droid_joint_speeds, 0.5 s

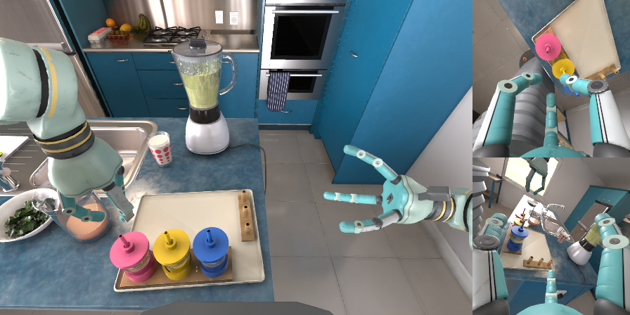R joints 3 49 6 116 153 -75 47, 392 -211 292, 21 98 1, 98 -21 0, 142, tips 0 -82 146, 71 41 147, -71 41 146. L joints 99 53 -76 134 153 -125 -53, 342 220 303, 0 -1 -100, 100 -2 0, 34, tips 0 25 146, 22 -12 147, -22 -12 147. Torso joints 508. Base. Head 0 43. Camera 108 0 648, 73 0 -68, 0 -100 0

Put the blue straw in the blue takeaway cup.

[0.01, 0.00, -0.01, -0.01, 0.00, 0.00, 0.00, 0.00, 0.000, 0.000, 0.000, 0.000, 0.000, 0.000, 0.000, 0.000, 0.000, 0.12, 0.33, -0.01, -0.08, 0.21, -0.21, -0.24, 0.76, 0.000, 0.000, 0.000, 0.000, 0.000, 0.000, 0.000, 0.000, 0.000, 0.000, 0.000, 0.000, 0.000, 0.00, 0.00]
